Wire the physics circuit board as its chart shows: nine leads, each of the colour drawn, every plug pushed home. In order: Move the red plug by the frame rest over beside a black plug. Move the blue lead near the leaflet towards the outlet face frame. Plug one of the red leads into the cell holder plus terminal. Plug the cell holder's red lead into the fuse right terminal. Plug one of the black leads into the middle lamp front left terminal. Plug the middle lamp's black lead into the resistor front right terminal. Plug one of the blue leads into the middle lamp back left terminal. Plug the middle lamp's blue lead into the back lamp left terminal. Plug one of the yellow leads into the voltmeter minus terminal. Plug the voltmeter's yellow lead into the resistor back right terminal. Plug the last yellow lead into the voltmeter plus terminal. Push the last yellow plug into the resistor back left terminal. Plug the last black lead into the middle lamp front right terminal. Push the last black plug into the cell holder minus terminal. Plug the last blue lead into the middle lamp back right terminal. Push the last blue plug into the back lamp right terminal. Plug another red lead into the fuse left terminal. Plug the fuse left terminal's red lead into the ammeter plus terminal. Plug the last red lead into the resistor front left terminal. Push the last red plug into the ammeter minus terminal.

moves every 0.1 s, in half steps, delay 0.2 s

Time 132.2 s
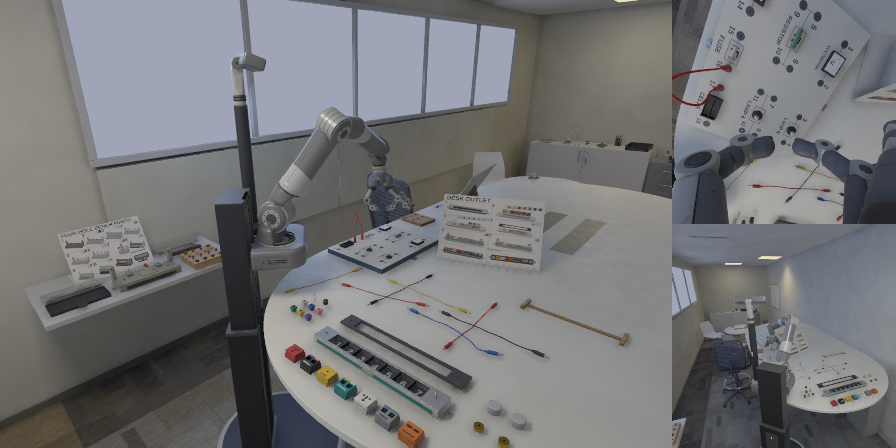C520 R550645681510599493593489465020t500477658i530624657m500520660r470624657e496542608

R544500408500528498500e487494469
R544500410500528498500e489496469
R544500410500530498500e491500471
R546500410500530498500e492502473
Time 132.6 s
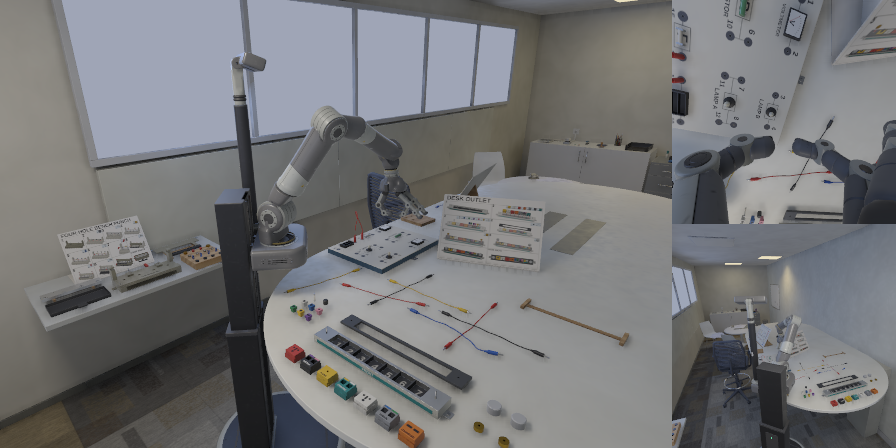C520 R560645660509599491583487446020t500477658i530624657m500520660r470624657e492540600

R544500410502530498500e496502474
R544500412502530498500e498504474
R544500412500530498500e500506474
R542500413500530496500e502508476
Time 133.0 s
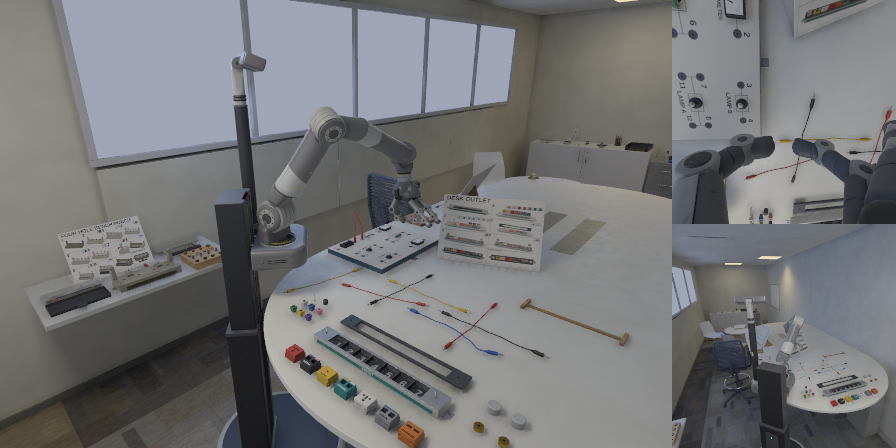C520 R570645640508599491568488427020t500477658i530624657m500520660r470624657e490540593

R544500412500532496500
R542500411500532496500
R542500413499532494500
R544500414499532494500
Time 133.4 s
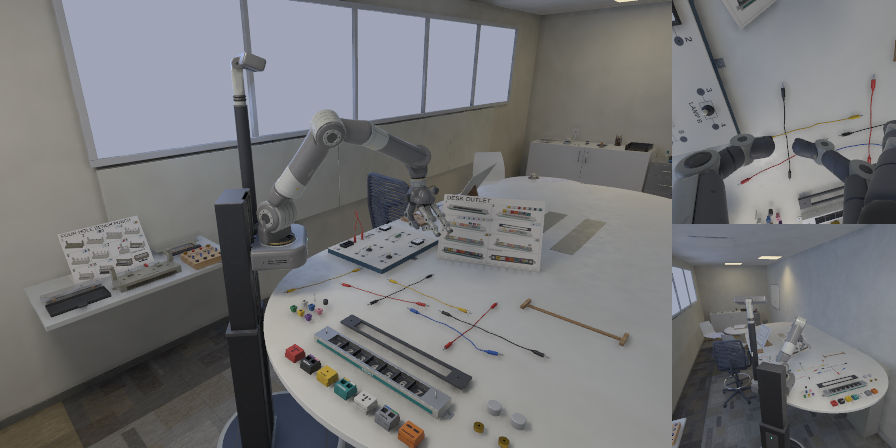C520 R580645620508599490548487413020t500477658i530624657m500520660r470624657e491542588

R544500414497530492500e512514477
R542500413497530492500
R540502415495530490500
R542502415493530487500
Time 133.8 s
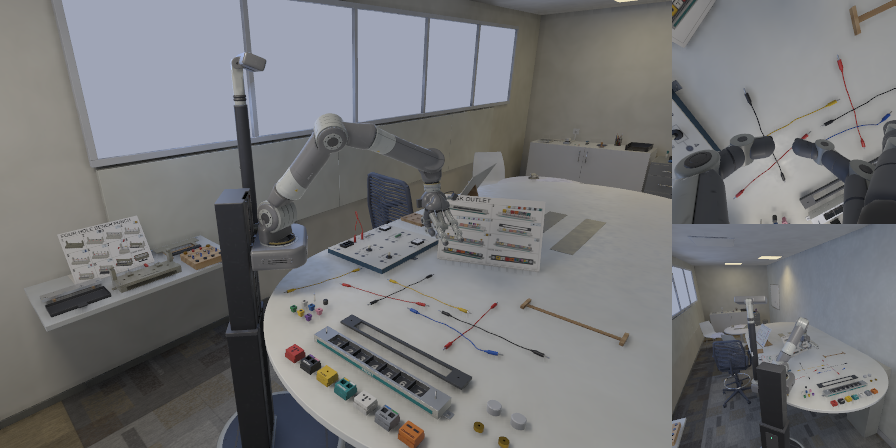C520 R589645601510599487525485404020t500477658i530624657m500520660r470624657e493545583

R541504417493530487500
R542508415491528485500e513518487
R542514415489526483500e513518485
R539520419489526483500e517518489
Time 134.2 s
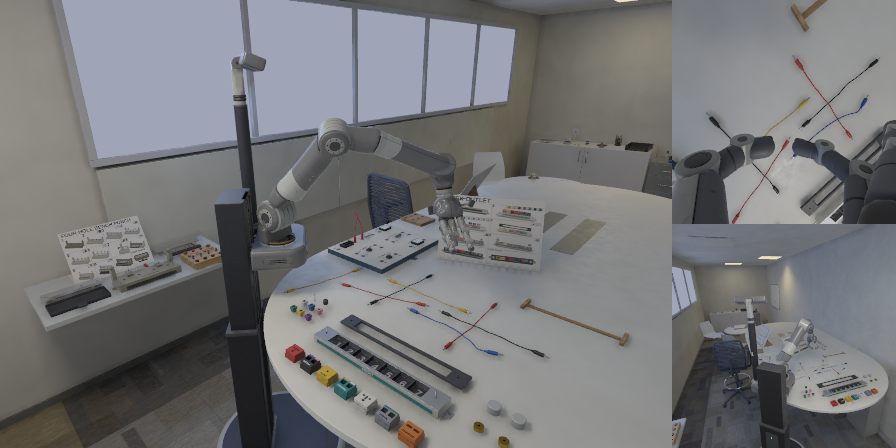C520 R599646581514597480500480402020t500477658i530624657m500520660r470624657e496548580

R539524421490526481500e517518491
R539528421488526479500e519520492
R539532423486524479500
R539536423486522477500
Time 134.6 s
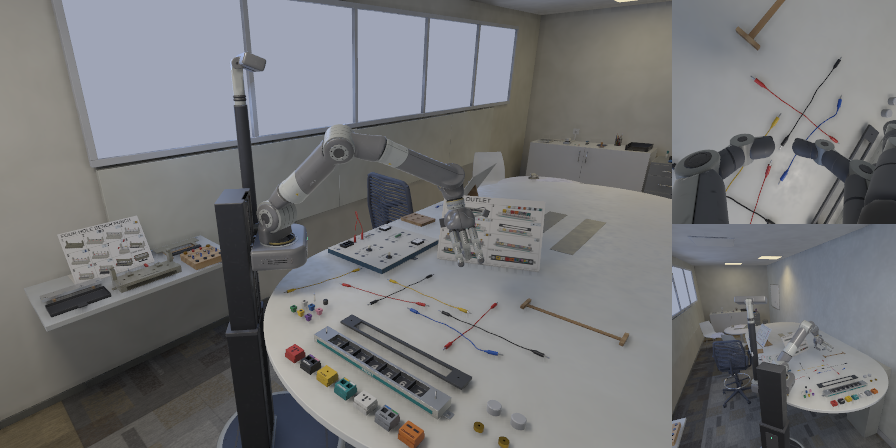C520 R607650565520593471480475405020t500477658i530624657m500520660r470624657e500553577

R539538425486520477500
R537540425486518477500
R537542421486518475500e527536490
R539542421488516475500
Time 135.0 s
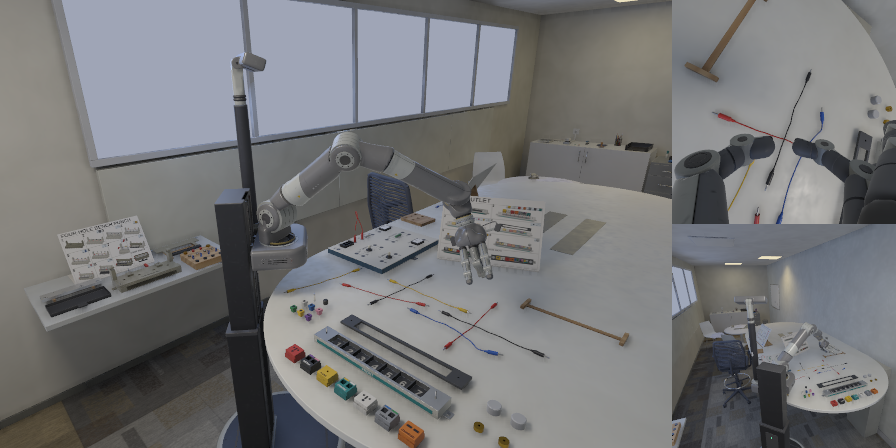C520 R617659544529585456456471415020t500477658i530624657m500520660r470624657e506559576

R541542419488514475500
R541542419486514477500
R541546419488512477500
R541548421490510479500
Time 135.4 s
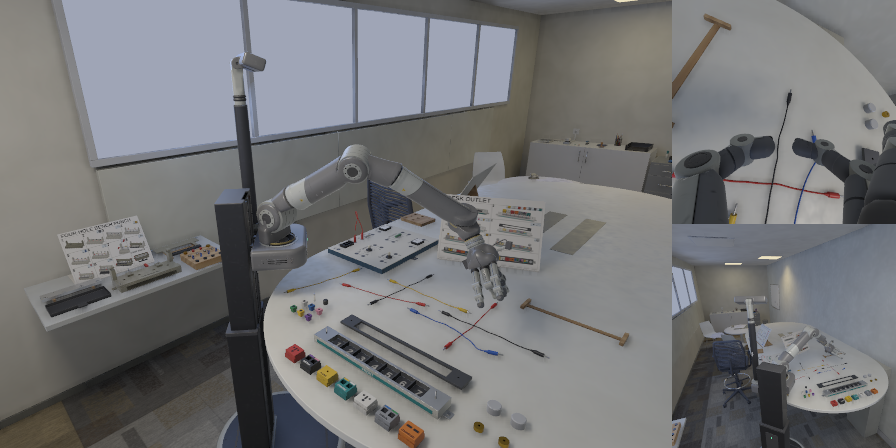C520 R626668525537575445441473424020t500477658i530624657m500520660r470624657e513568574

R534550429491508483500
R529550446493504487500e525566486
R517540471e515546489
R505528492496500496500e508522499
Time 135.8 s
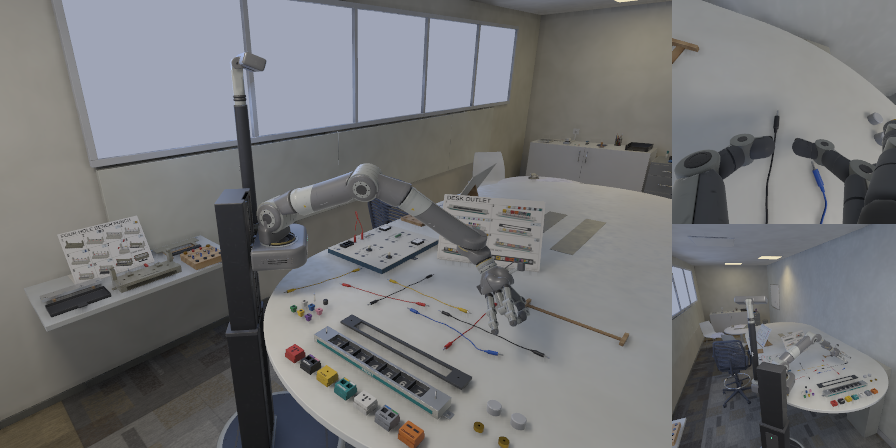C520 R634678508541566437432476431020t500477658i530624657m500520660r470624657e521583572

R500514502
hold
R502502502
hold
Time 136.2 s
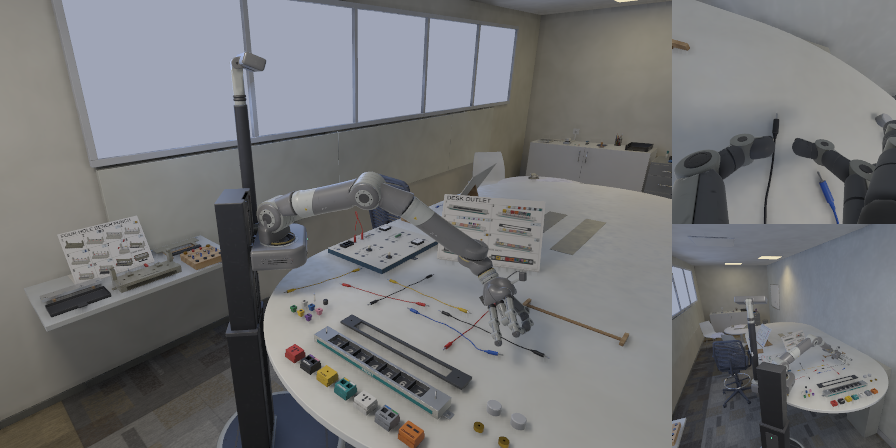C520 R636683506542564436431477432020t500477658i530624657m500520660r470624657e523590571

hold
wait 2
R507508491502500498500
R514514481504500496500
R520522476507500495500
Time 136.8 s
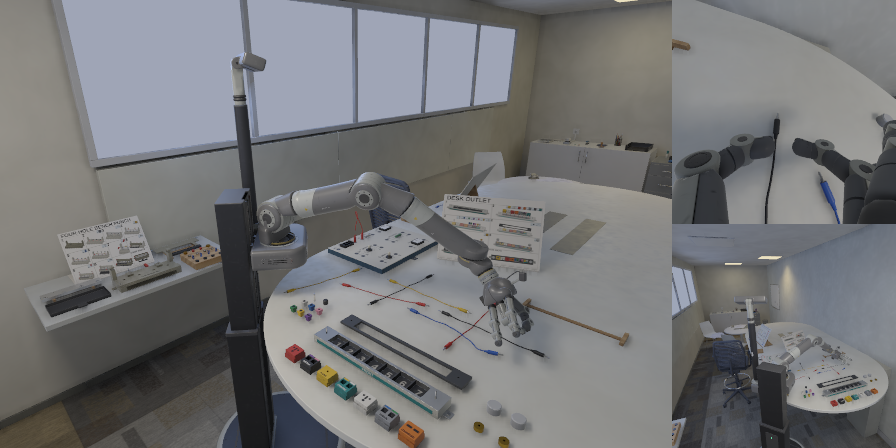C520 R636684506542564436431477432020t500477658i530624657m500520660r470624657e523590571

R524524474509500493500
R522528474507500493500
R520528478505500492500
R511530487
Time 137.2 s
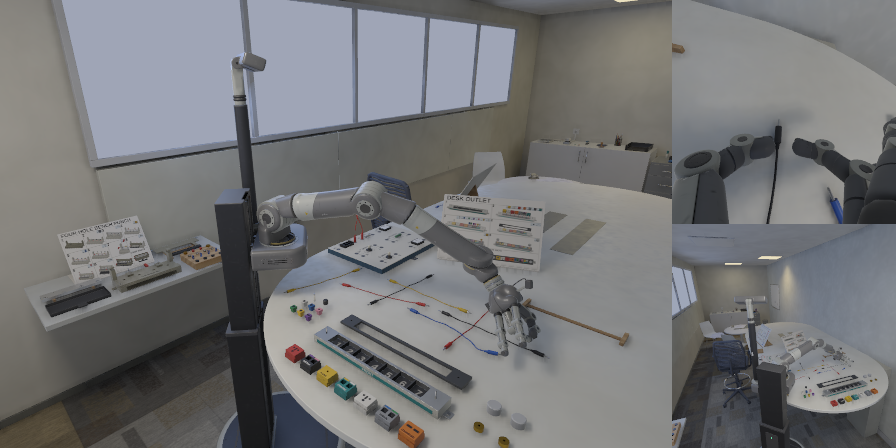C520 R639688502544565438430482431020t500477658i530624657m500520660r470624657e524599567

R505528494
R502520498500500498500
R500510500t500504500m500496500
R500504500t500505500m500495500
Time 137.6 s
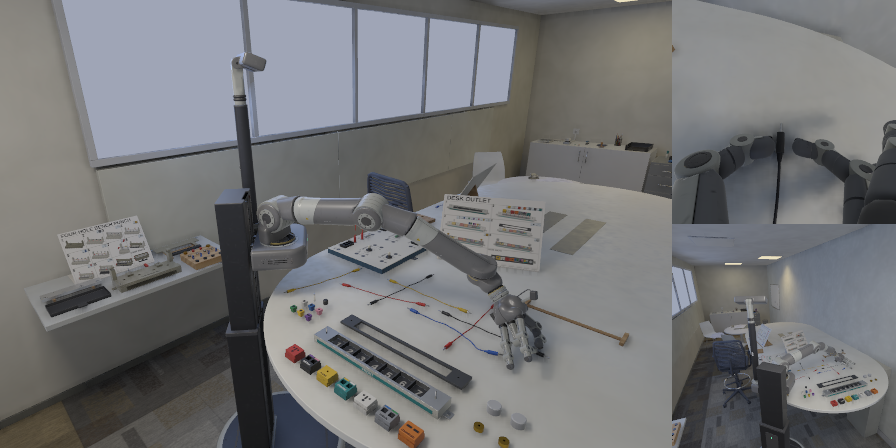C520 R643695498546565440429487431020t500477658i530624657m500520660r470624657e525608566

R500502500
Rt500504500m500495500
R500500500t500503500m500495500
Rt500503500m500495500
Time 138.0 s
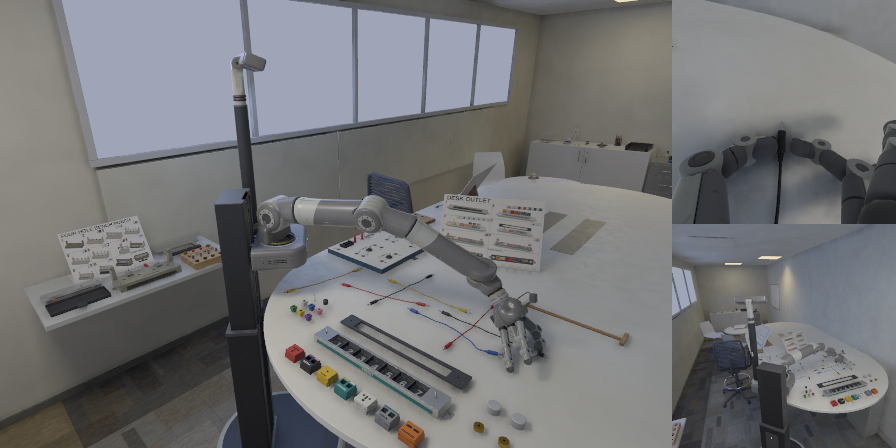C520 R643696498547565440429487431012t500481658i530624657m500516660r470625657e525609566

Rt500504500m500495500
Rt500504500m500495500
Rt500501499m500496498
Rt500506495i500495504m500488492r500494505
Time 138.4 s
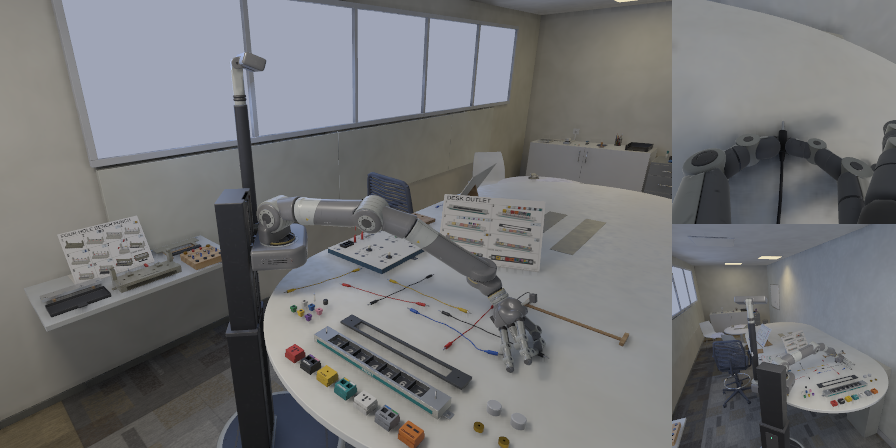C520 R643696498547565440429487431005t500483658i530624657m500512660r470625657e525609566

Rt500507494i500493506m500486490r500493506
R500498500t500506496i500492506m500489493r500493506
R500494500t500508495i500492506m500487492r500492506
R502486500t500510494i500492506m500485490r500492506
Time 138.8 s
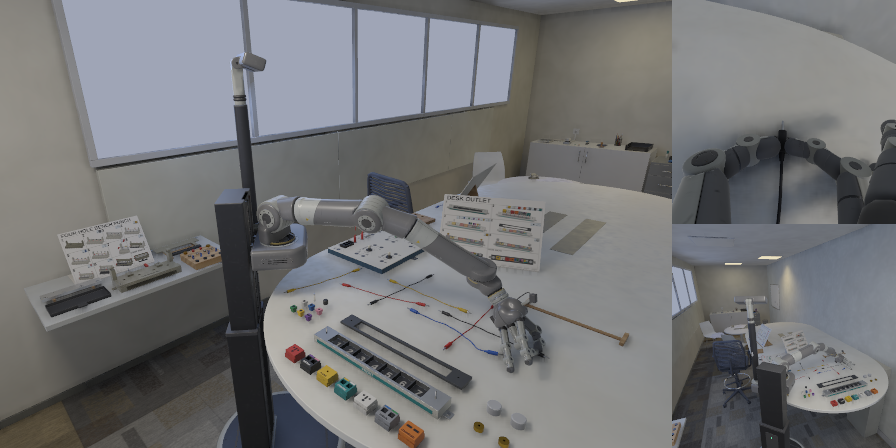C520 R643696498547565440429487431004t500483658i530621660m500511660r470623658e525609566

R500480500t500511494i500492505m500483489r500492506
R500486500i500492505r500492505
R500494500t500507496i500492505m500489493r500492505
Ri500492505r500492505
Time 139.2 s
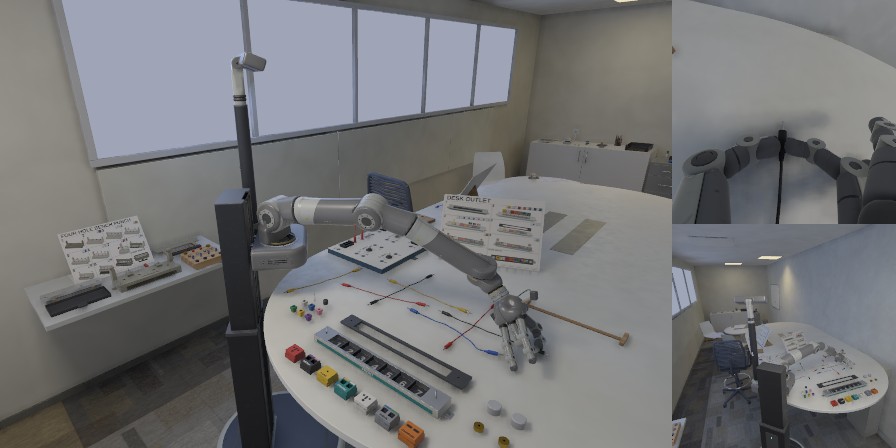C520 R643694498547565440429487431004t500483658i530611667m500511660r470614665e525607566

Ri500492505r500492505
Ri500491504r500492505
Ri500494503r500491504
hold
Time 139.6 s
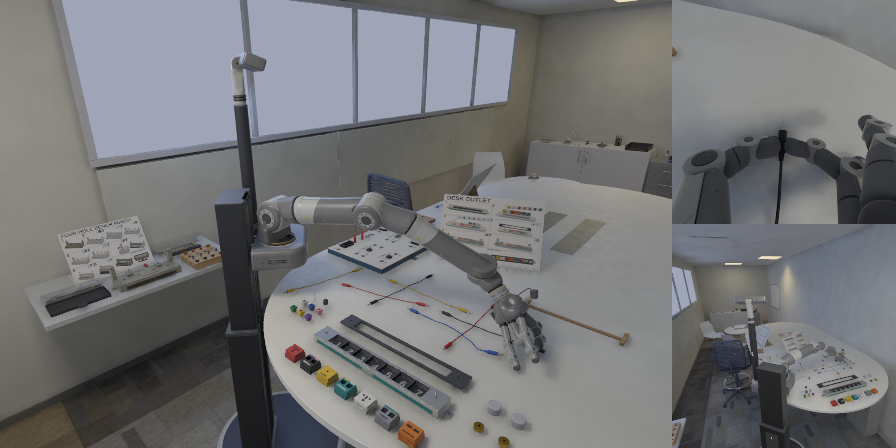C520 R643693498547565440429487431004t500483658i530602673m500511660r470605671e525606566

Ri500498501m500490494r500495502
Rt500508495m500487492r500496502
R500496502t500509494m500485490
R500490502t500511493m500483489
R498480504t500512492m500481487
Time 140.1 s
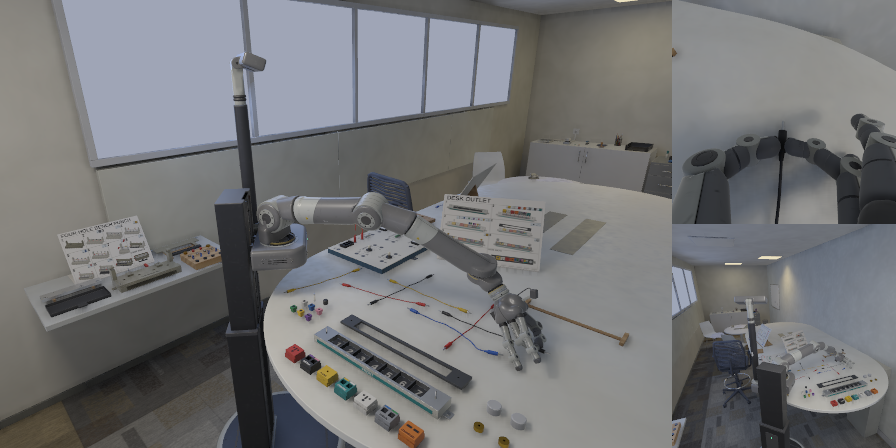C520 R643693498547565440429487431004t500483658i530595676m500511660r470598675e525606566

R493472505500498502500t500509494i500498501m500486491r500497501
R489460511499498506500t500506496i500497501m500490494
R486450519499498506500i500498501r500499501
R484442527499498508500t500507496i500500499m500488493
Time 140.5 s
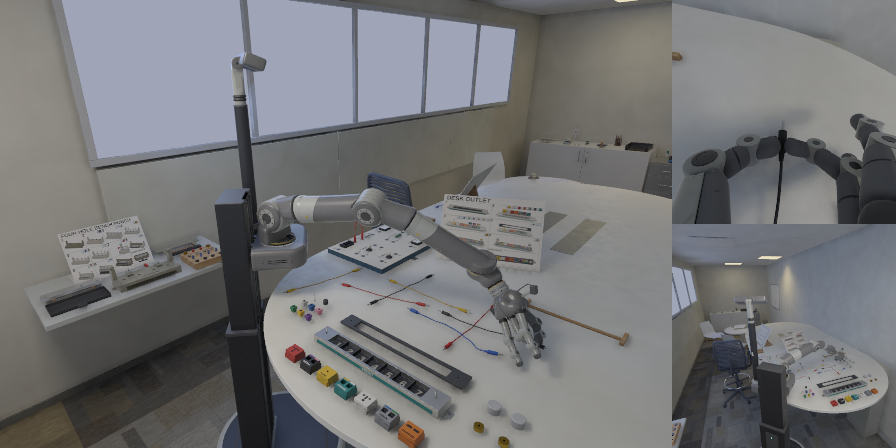C520 R642689499547565440430487430004t500483658i530595676m500511660r470594676e524602566

R479434530499496512500t500509494i500501499m500486491r500501500e480438504
R475424536499496514500t500510494m500484490e475432508
R470414540499496516500t500512493m500482488e473428514
R468406549498494518500t500513492i500501500m500479486e470426519
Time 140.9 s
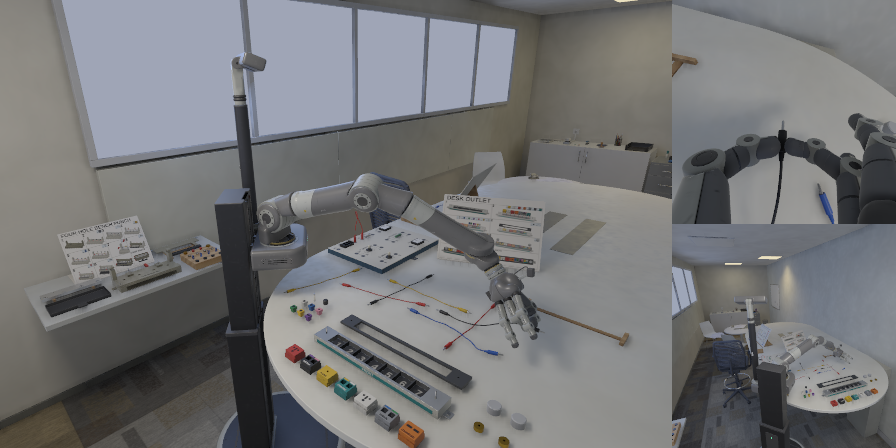C520 R639676505544567441432482429004t500483658i530593676m500511660r470594677e521589567

R463402555498494520500t500515490m500477484e468426523
R461402559498492522500e467430527
R458406561498492524500t500516490m500476484e467436531
R454412564498492524500e469442531
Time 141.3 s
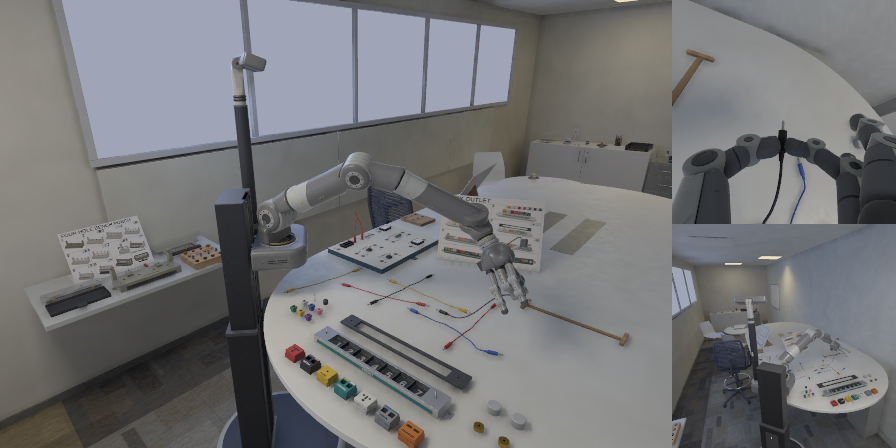C520 R632659513539570441437473427004t500483658i530594676m500511660r470594677e514572571

R452420568498492524500
R446430569500492524500
R443440571500492524500
R439450575500492524500
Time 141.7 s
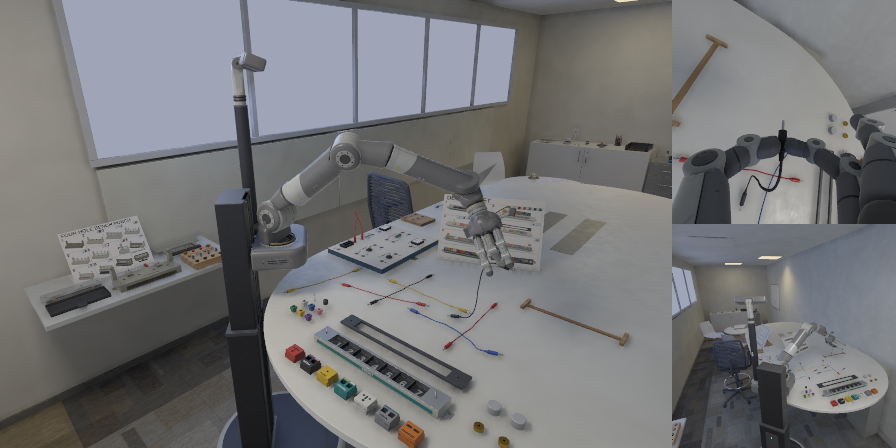C520 R622639527531575442448462424004t500484658i530594676m500511660r470594677e505557578

R435458579500492524500
R429468580500490524500
R424480584500490524500e461464529
R420490585502492524500
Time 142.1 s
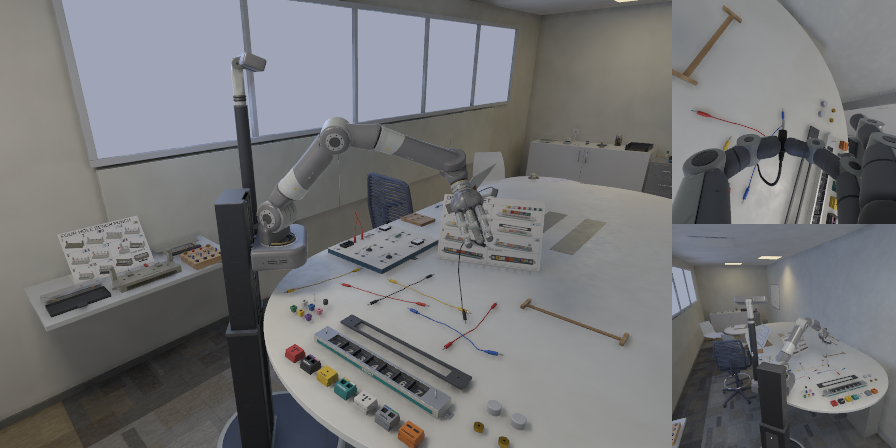C520 R607625545521579443462453421004t500484658i530594676m500511660r470594677e496546587

R418498585502492524500
R416502589502490524500
R414504591502490524500
R414504589502492524500
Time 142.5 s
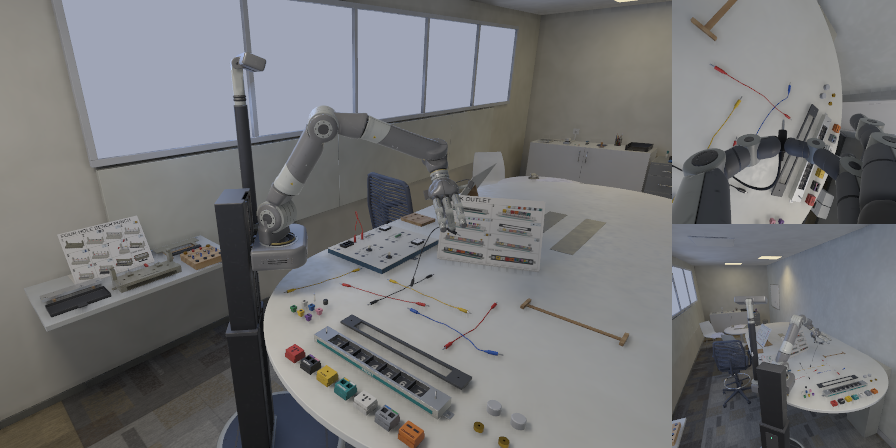C520 R589622563513582444477447418004t500484658i530594676m500511660r470594677e486538594

R414506589504492524500
R414506589504490524500
R412506591504490524500
R412506591504490524500
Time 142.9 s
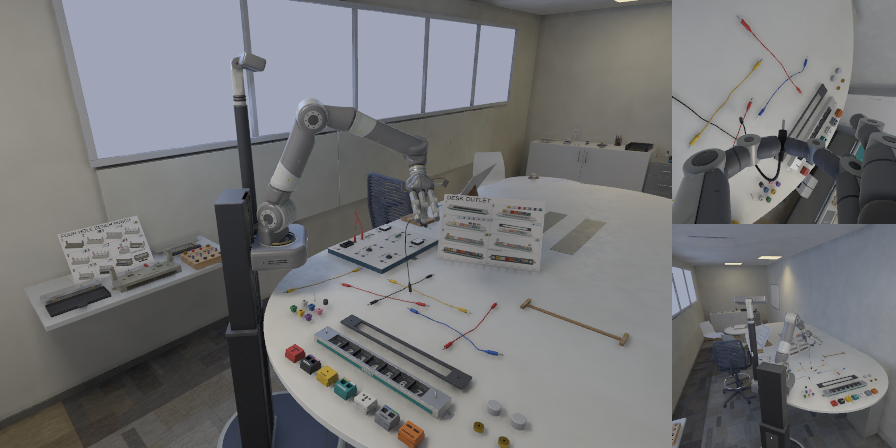C520 R569623583503584445493446416004t500484659i530594676m500511660r470594677e476532602

R414506589504490524500e478492516
R412506589506492525500
R412506589506490525500
R412506591506490525500
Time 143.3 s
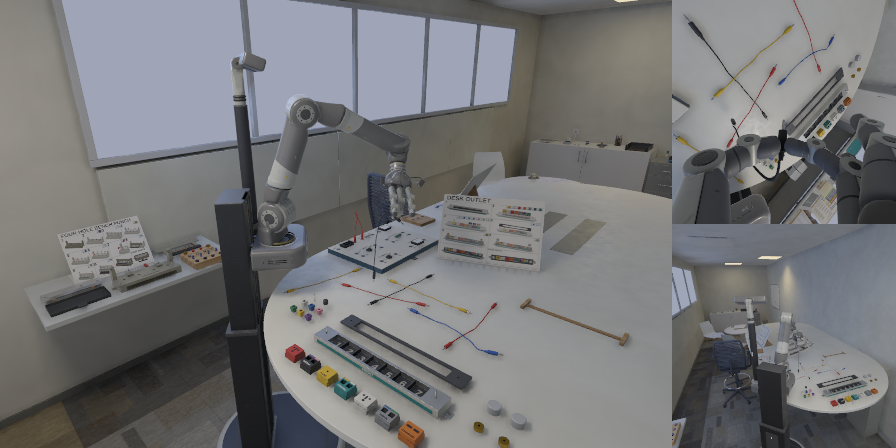C520 R550625603494584447509447416004t500484659i530594676m500511660r470594677e468529607

R412506591506490523500
R416510589506490523500
R420512587506490523500
R428520584508492525500
